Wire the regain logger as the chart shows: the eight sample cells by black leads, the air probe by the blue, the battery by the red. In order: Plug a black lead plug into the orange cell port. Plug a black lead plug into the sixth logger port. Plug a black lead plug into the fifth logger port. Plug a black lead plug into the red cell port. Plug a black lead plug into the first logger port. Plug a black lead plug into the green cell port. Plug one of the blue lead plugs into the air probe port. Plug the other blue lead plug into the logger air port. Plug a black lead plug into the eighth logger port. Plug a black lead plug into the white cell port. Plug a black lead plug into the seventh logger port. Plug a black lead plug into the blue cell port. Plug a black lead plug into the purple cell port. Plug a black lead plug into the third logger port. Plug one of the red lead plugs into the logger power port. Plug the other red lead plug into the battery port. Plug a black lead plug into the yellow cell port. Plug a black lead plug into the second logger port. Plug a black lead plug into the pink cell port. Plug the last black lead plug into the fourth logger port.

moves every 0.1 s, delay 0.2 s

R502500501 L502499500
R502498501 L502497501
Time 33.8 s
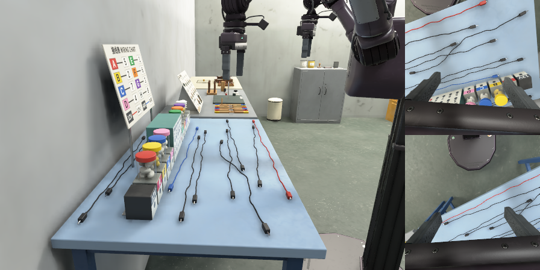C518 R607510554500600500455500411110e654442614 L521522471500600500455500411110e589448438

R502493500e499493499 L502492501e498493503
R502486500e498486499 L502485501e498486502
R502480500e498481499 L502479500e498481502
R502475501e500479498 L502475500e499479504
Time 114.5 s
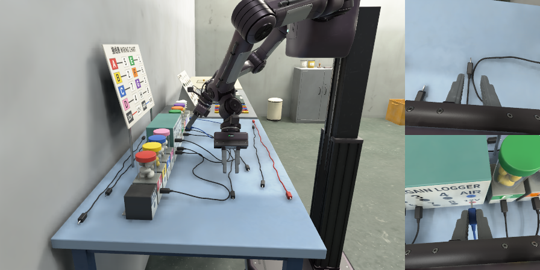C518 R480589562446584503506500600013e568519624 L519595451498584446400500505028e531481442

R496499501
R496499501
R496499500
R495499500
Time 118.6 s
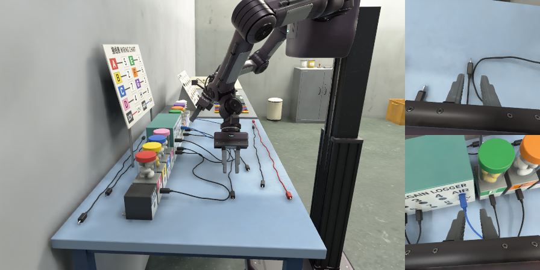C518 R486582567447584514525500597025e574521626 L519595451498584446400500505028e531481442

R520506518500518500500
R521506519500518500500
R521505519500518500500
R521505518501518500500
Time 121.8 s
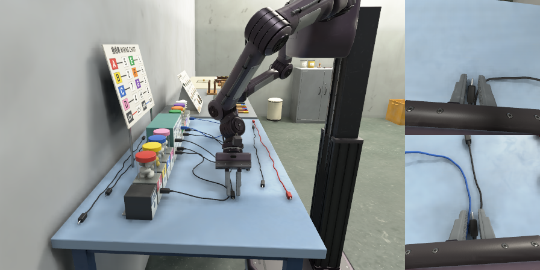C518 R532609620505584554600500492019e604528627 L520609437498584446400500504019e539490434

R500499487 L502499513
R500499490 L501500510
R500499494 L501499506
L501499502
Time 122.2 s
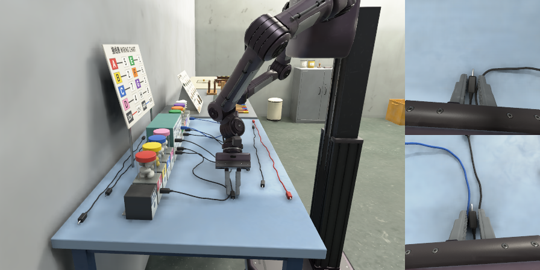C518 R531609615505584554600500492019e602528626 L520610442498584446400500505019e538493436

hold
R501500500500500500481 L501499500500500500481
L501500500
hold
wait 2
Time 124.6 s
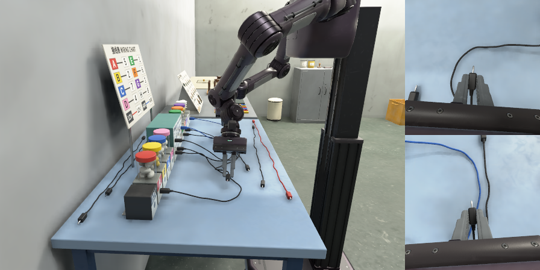C518 R526601614495584554599500510013e601525631 L516599459488584447403500523013e533491444

R483494512500481500500 L484491540500519501500
R483493511500481501500 L484490541500519500500
R482493511500482501500e502492510 L485490541500518500500
R483493511500482500500e503493508 L485491541501518500500
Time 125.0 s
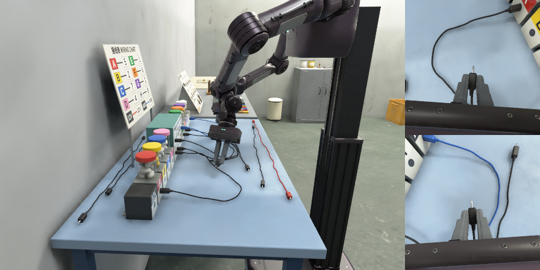C518 R518598619479584550592500538013e601520637 L508595478472584453414500550013e528489456

R484494511500481500500 L485491541501519500500
R483493511500481500500 L485490541500519500500
R483493511500482500500 L485491542500518500500
R484494511500482500500 L485491541501518501500
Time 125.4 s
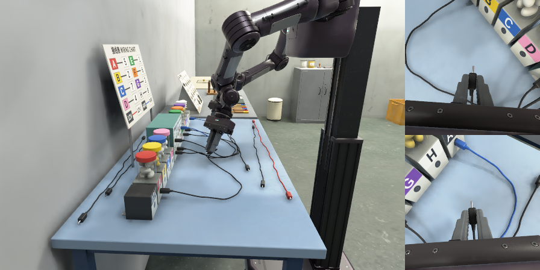C518 R510596625465584542577500563013e602515642 L501591497461584463432500573013e525487466

R484493511500481500500 L485491541501519501500
R484493509500481501500 L486492541500519500500e496489521
R484494509500482501500 L486493541500518500500e497490522
R484495510500482500500 L486496541501518500500e498491520
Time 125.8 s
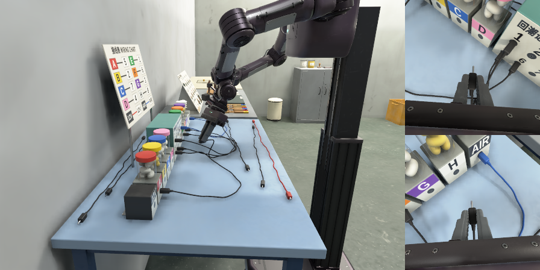C518 R502593630455584531556500583013e601509647 L494588516451584475455500589013e523483475

R484495510500481500500 L486499541501519500500
R484497510500481500500 L486502541501519500500
R485498510500482500500 L487506540501518500500
R486503508500485500500 L489511534501516500500
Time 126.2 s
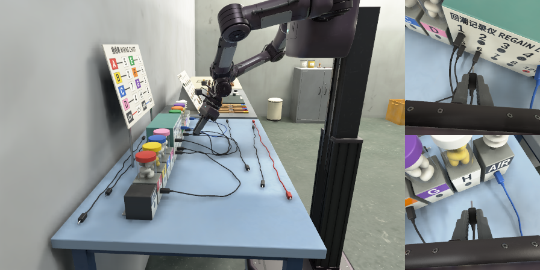C518 R494591635448584517530500595013e599505650 L488587535447584490483501598013e523480484

R488510506500488500500 L490516527501512500500
R490517503500492500500 L491522516501508501500e508523509
R492522501500496500500 L493526507500504501500e511532502
R494520500 L495523501e510525503
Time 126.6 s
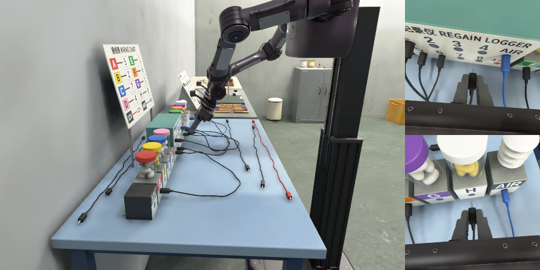C518 R488595639446584505509500600013e594506649 L482593550446584502504500600013e525485491

R497515499 L497517498501500500500e508518503
R500508500 L500508499
hold
L502500498
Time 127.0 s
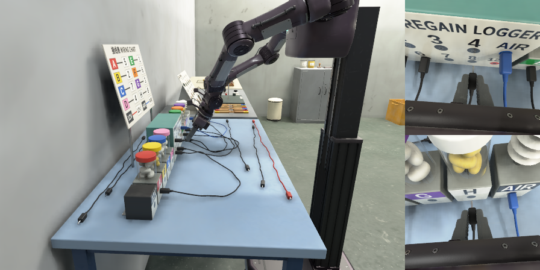C518 R485604639446584504507500600013e591510645 L479602551445584504506500600013e528493491

hold
hold
hold
R500498498
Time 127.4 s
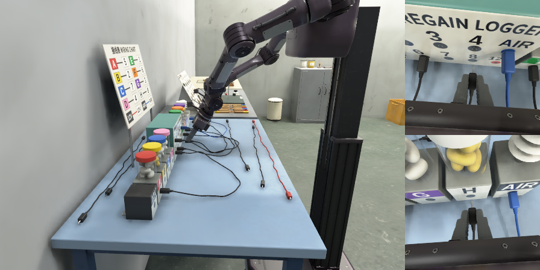C518 R485604639446584504507500600013e591510645 L479603551445584504506500600013e528493491

L501499497
hold
hold
hold
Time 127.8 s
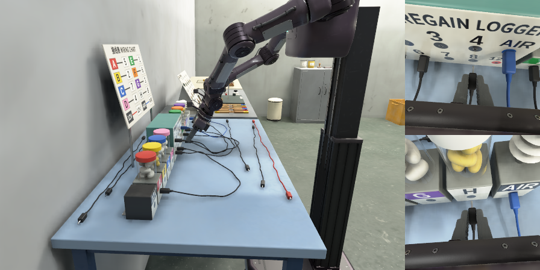C518 R485604639446584504507500600013e591510645 L479603550445584504506500600013e528493491

L500499500
R499499499 L497498500
R497499500 L496498499
R496498499 L496499499
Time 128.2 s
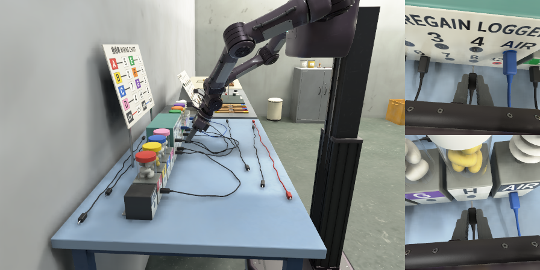C518 R484604639446584504507500600013e590510645 L479603551446584504506500600013e528493491

R496498499 L496499499
R497499499 L496499499
R496499499 L496499500500500500500
R495498499 L495498500
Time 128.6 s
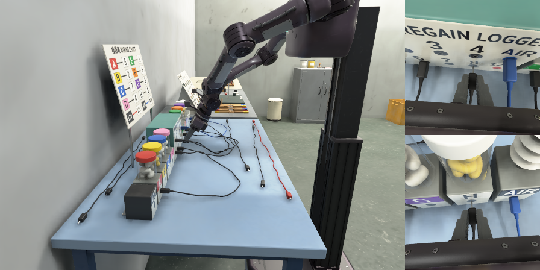C518 R482604639446584504507500600013e589511644 L477603551446584504507500600013e529493492

R494497499 L493497500
R494497499 L493497500
R493498500 L493497500
R493497500 L492497500
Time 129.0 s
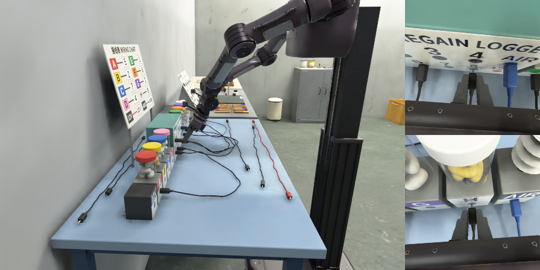C518 R481604639447584504507500600013e587511643 L475603551447585503506500600013e529494493

R491497500 L491497500
R489498500500500502500 L489497500
R489498500 L488498500
Le501503500
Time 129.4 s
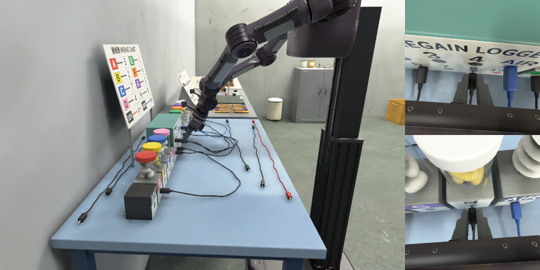C518 R480604640447585503506500600013e584512642 L474603551447585503507500600013e530494494

L493497500
R495497499 L495497500
R497497499 L497497500e501503496
R499497499 L499497500
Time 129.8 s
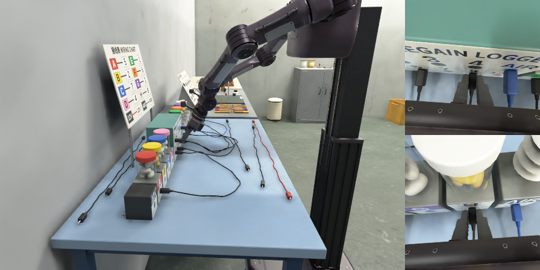C518 R479604640447585504506500600013e584512642 L473603551447585503507500600013e530495493

R501497499 L501497499
R503497499 L503497499
R504497498 L504497499
hold
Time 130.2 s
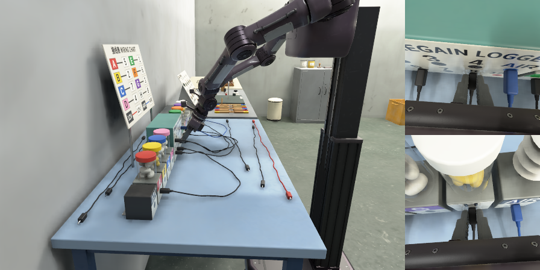C518 R479604640446584503506500600013e586511643 L473603551446584503506500600013e529495491

hold
R504497498500500500514 L504497499500500500514
R504497498500500500512 L504497499500500500512
hold
L504497499
hold
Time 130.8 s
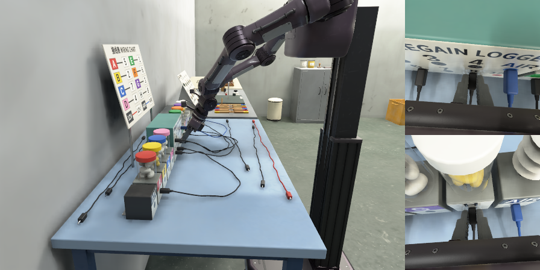C518 R479604639446584504507500600015e587511643 L473603551446584503506500600013e529495491

hold
R500499500 L501499499
R503494499 L504495499
R509487499500501501500 L508488497500500500507
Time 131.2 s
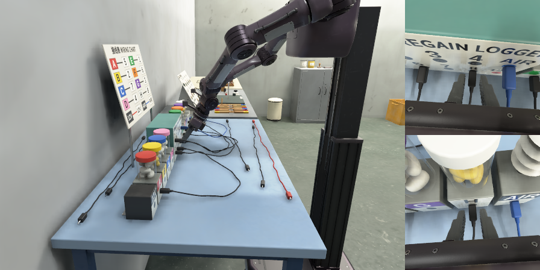C518 R481603639446584504507500600025e587511643 L475602551446584503506500600025e529495491

R516482500500503501503 L516482494500498500500
R520481501500506500500 L521481492500494500500
R520485503500509500500 L523486487501490500500
R520491504500512500500e514498504 L524492483501487500500
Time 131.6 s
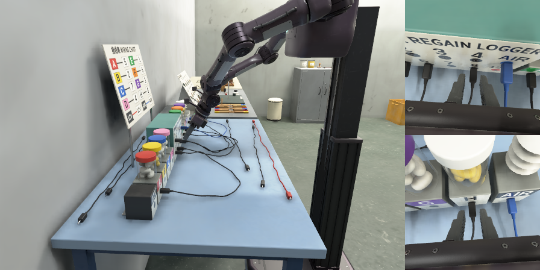C518 R485598640445584505510500599025e593507648 L479597550446584502504500600032e527492486

R519496506500516500500 L525497481500485500500
R520499507500518500500 L525500480500484500500
R520499507500517500500 L525500479501483501500
R521500506500517500500 L526500478501482501500
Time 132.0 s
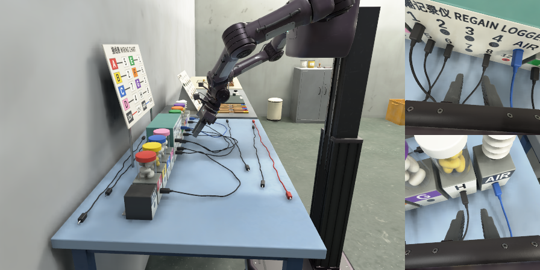C518 R494595642448584516531500595028e600505650 L490594543446584492483499599032e528496481

R521500506501518500500 L527500479500483500500e510517500
R521499507501518500500 L526501479500483500500e510516502
R521499506500518500500 L526501481500483500500e508513505
R521500506500518500500 L527501481501483500500e494488519
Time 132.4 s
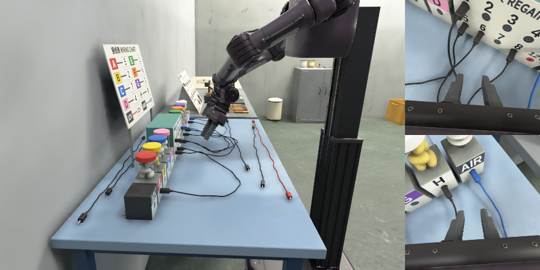C518 R502595645454584530555500583028e604505650 L501594533450584479458497591032e532504479

R521500506500517500500 L527500481501483501500e483465532
R521499507500517500500 L525499478499482501500e486464533
R522499507500518500500 L525499477499482500500e492473526
R522499505500518499500 L526499477500482500500e496481519
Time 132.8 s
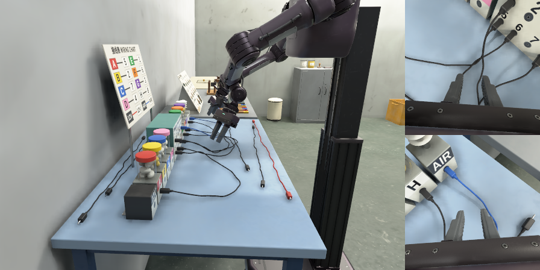C518 R512595648464584541576501565028e608507649 L513595525456584469436495577032e528495489

R521499504500517499500 L527499477500482500500e498487514
R521499504501517500500 L527500478500483500500e499491510
R522500505501518500500 L527500480500483500500e500494507
R522500506500518500500 L527500480500482500500e500496504
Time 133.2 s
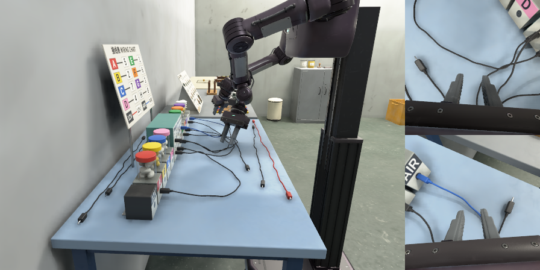C518 R521595651477584549591500542028e613512645 L524594515465584458418495557032e527488494

R522500505500518500500 L527500480500483501500e499498500
R521499504500517500500 L526500481500484501500e499499498
R518499504500514500500 L523500483500485500500e499497499
R515499503501511500500 L518500487500488500500e499495501
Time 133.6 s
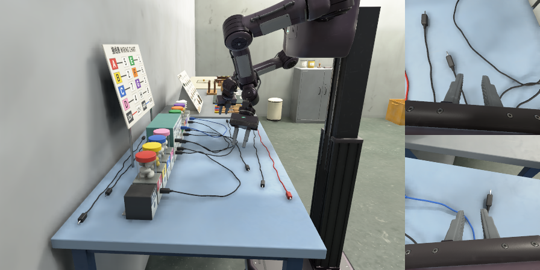C518 R530595654491584553599501516028e618517638 L536595507476584451406493534032e527487495

R510499502501508499500 L512500491500493500500e499495503
R506499501500505500500 L507500495500496500500e499496503
hold
hold
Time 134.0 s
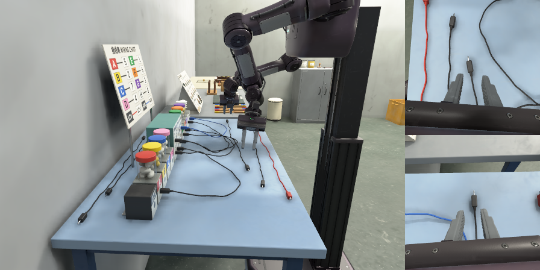C518 R536595655500584554600500500028e620520635 L542595502484584448402493519032e526485495

hold
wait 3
R501499499 L502500499
hold
hold
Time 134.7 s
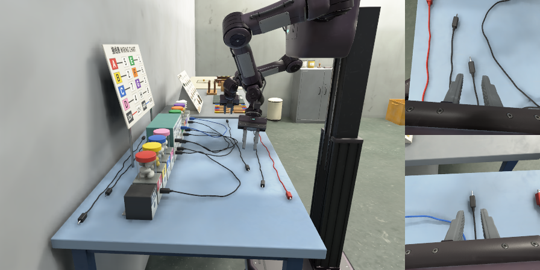C518 R536595655500584554600501499028e620520635 L543595502484584447402493518032e526485495

hold
R501501500 L500501498501498499495
R501503502 L499502496503496498500
R500507505 L498505494505494498500
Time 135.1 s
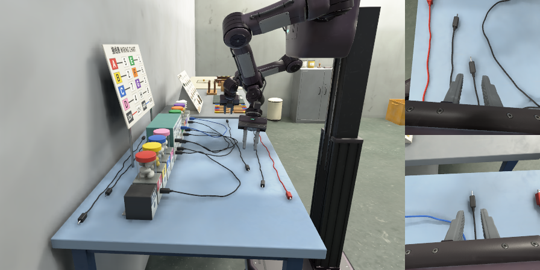C518 R536596656500584554600501499028e620520635 L543595502486584448402494517032e526485495

R501511507 L497508492506492497500
R501513509 L496509491507491497500
R501513509 L496510491508491497500
R501513509 L498513490507493497500
